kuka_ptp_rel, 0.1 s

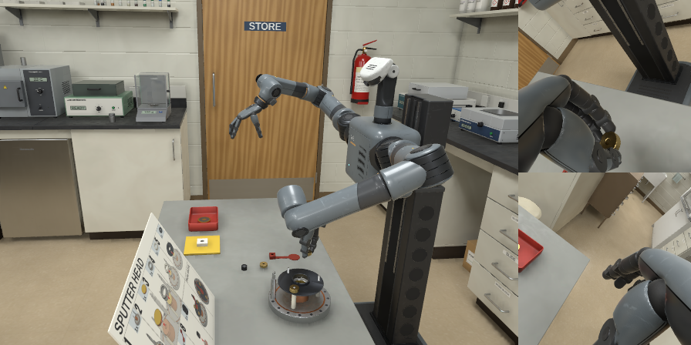R joints 72 101 -50 111 -88 71 -147, 521 -272 290, 0 -1 -100, 100 0 0, 96, tips 17 -13 122, 29 106 123, 6 107 125, -18 107 121. L joints 70 102 -94 103 -45 79 57, 380 332 83, 1 0 -100, 55 84 0, 15, tips 17 -28 124, 25 -62 125, 6 -58 125, -14 -43 56. Torso joints 558. Base. Camera 636 1342 681, -10 -94 -33, -99 10 2

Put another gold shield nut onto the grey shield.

L: PTP_REL {A1 -0.62, A2 4.55, A3 0.26, A4 1.80, A5 2.93, A6 -3.52, A7 5.44}
L: GRIP(0.4)
